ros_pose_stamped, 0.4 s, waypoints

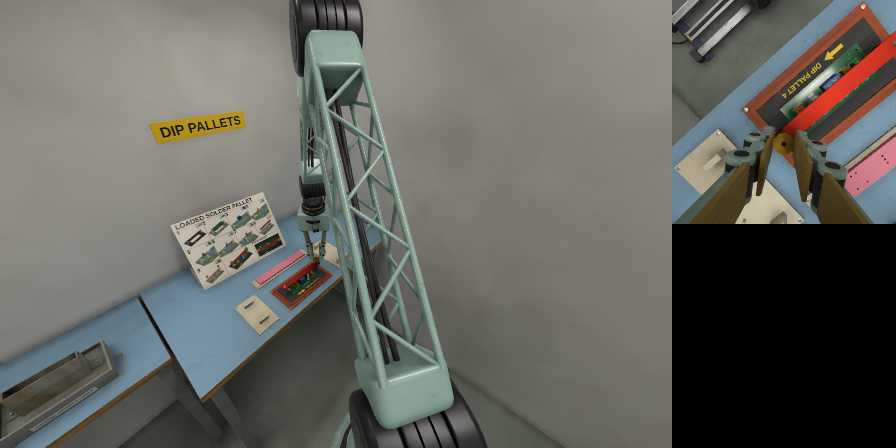R 623 -389 98, 0 0 -100, 75 66 0, 25. Base. Camera 39 144 803, 55 -62 -56, -75 -66 0
pose: {position: {x: 0.6225, y: -0.3887, z: 0.0983}, orientation: {x: -0.410, y: -0.912, z: 0.000, w: 0.000}}
gripper: {position: 0.0250}
base: {forward: 0.0000, left: 0.0000, turn_left: 0.000}

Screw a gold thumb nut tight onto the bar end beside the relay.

pose: {position: {x: 0.6225, y: -0.3886, z: 0.0927}, orientation: {x: -0.410, y: -0.912, z: 0.000, w: 0.000}}
gripper: {position: 0.0194}
base: {forward: 0.0001, left: 0.0000, turn_left: 0.000}
